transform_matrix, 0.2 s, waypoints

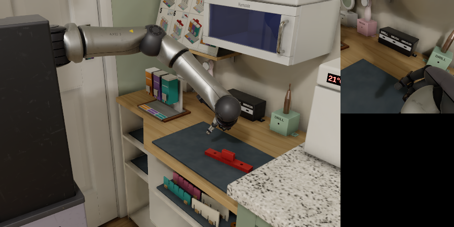R -67 -609 831, 55 13 -82, 23 -97 0, 34, tips 13 7 105, 13 71 105, 5 36 62, -8 33 56. Base. Camera -837 43 1365, 77 -48 -43, -53 -85 -1
matrix: 0.801 0.233 0.551 -0.067 0.190 -0.973 0.134 -0.609 0.567 -0.003 -0.823 0.831; gripper: 0.034; thumb: 0.013 0.007 0.105; index: 0.013 0.071 0.105; middle: 0.005 0.036 0.062; ring: -0.008 0.033 0.056
base: 0.000 0.000 0.000

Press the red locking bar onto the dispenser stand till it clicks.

matrix: 0.816 0.267 0.513 -0.155 0.223 -0.964 0.147 -0.602 0.534 -0.005 -0.846 0.804; gripper: 0.035; ring: -0.008 0.034 0.055
